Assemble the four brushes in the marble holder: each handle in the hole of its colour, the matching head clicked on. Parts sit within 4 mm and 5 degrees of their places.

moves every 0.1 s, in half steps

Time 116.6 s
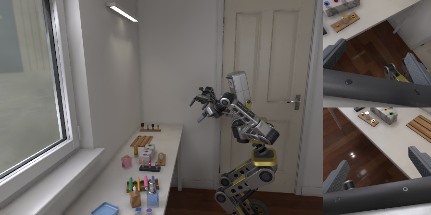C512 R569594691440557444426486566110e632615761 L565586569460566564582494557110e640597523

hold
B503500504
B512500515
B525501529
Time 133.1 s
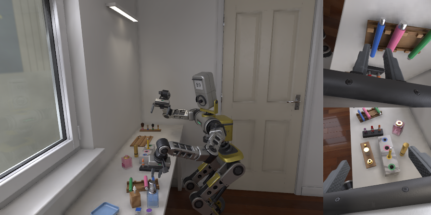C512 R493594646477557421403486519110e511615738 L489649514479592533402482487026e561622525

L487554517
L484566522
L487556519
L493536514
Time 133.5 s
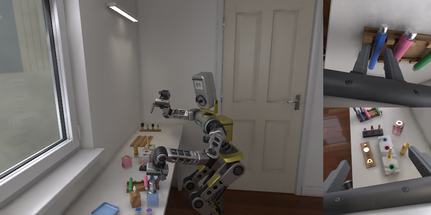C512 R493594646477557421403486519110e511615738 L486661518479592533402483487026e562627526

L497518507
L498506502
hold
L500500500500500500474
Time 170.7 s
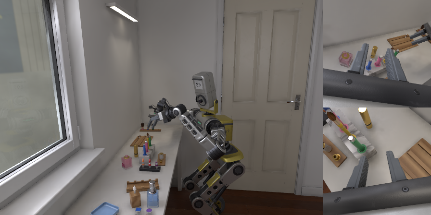C512 R474625660453574451428500569035e517614748 L486584574432536563568500573032e570616521

R502516622500574498500
R504518622500572498500
R504520624502572500500
R504522624502574500500
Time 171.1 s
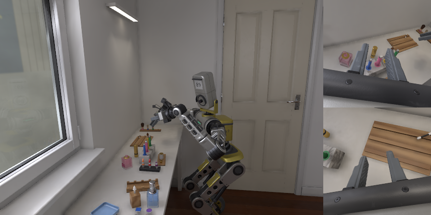C512 R475629686435574482473500596035e528613760 L486584574432536563568500573032e570616521

R506524623502574498500
R509524625502574498500
R511526624500574500500
R513526624500574500500
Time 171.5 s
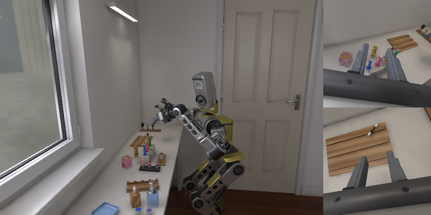C512 R477634712435574517526501596035e537614766 L486584574432536563568500573032e570616521

R515528624502572498500
R515528624502572498500
R515530625502570500500
R515534624500556500500
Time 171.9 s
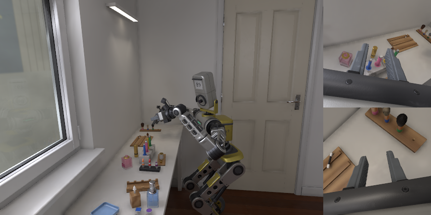C512 R480640739452574547570500571035e544615770 L486584574432536563568500573032e570616521

R513534616500540500500
R507530586500522500500
R500522553502508500500
R499512525502502500500
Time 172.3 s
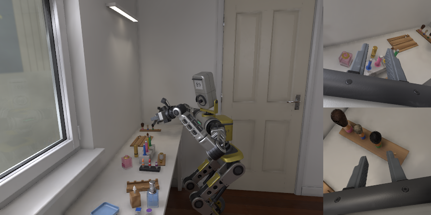C512 R481646755460574554580500560035e555615774 L486584574432536563568500573032e570616521

hold
hold
hold
R493508506
R489520515
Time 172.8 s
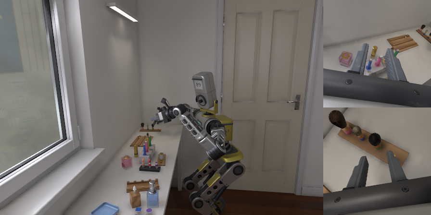C512 R480647756460574554580500560035e555615774 L486584574432536563568500573032e570616521

R481538526
R475548536
R473550538
R476544533
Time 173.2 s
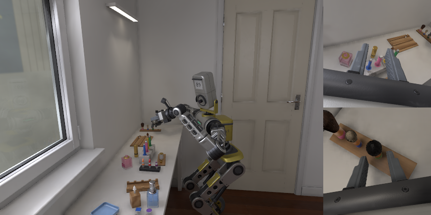C512 R475657763460574554580499560035e556615775 L486584574432536563568500573032e570616521

R482532524
R489520515
R495510505
hold
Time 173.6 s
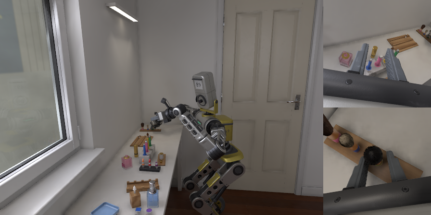C512 R473661766460574554580499560035e556616774 L486584574432536563568500573032e570616521

hold
R500500500500500500465
hold
hold
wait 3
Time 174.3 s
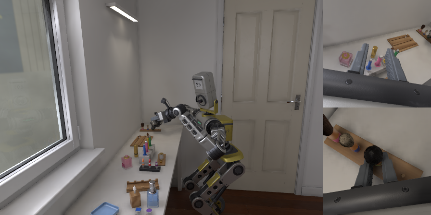C512 R473661766460574554580499560017e556616774 L486584574432536563568500573032e570616521

R500482498
R501464494500498500500
R502446469498492500500
R506436440500484500500
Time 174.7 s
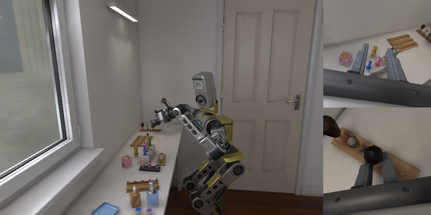C512 R473654763458574552578500562017e556615774 L486584574432536563568500573032e570616521

R507430411500468500500
R506432397500452500500
R506436389500438500500
R507440382500432500500
